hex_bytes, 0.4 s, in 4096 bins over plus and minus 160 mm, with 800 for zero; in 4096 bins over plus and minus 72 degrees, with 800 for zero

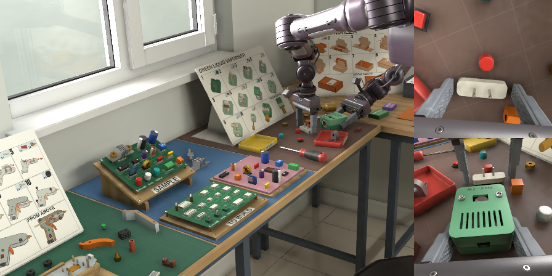R 441 721 1984, -81 45 -38, -42 1 91, 66. L 320 719 1946, 0 100 0, -43 0 90, 77. Base. Camera 1478, -2 36 93, 100 6 0

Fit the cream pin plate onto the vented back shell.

8008008008008008007E67FF7FE8087FD7FF807B46800800800
